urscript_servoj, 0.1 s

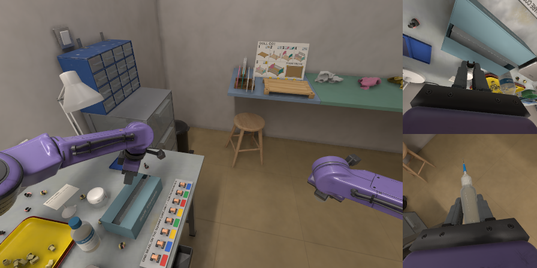R joints 127 78 44 121 -97 -98 -52, 493 -443 147, 36 -48 -80, -79 -61 0, 34. L joints 110 19 49 69 -45 -97 162, 608 225 123, -1 35 -94, -100 -2 0, 17. Torso joints 689. Base. Camera 137 -7 669, 80 -6 -60, -7 -100 0
servoj([2.2140, 1.3689, 0.7609, 2.1035, -1.6883, -1.7050, -0.9027]) # right
rq_move(162) # right
servoj([1.9146, 0.3310, 0.8574, 1.2006, -0.7839, -1.6940, 2.8196]) # left
rq_move(210) # left
set_torso([0.689])
set_base([0.000, 0.000, 0.0000])

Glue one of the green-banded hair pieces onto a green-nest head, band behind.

servoj([2.2144, 1.3672, 0.7609, 2.1045, -1.6868, -1.7079, -0.8997]) # right
rq_move(165) # right
servoj([1.9159, 0.3350, 0.8571, 1.2037, -0.7859, -1.6916, 2.8178]) # left
rq_move(219) # left
set_base([-0.012, 0.001, -0.0958])
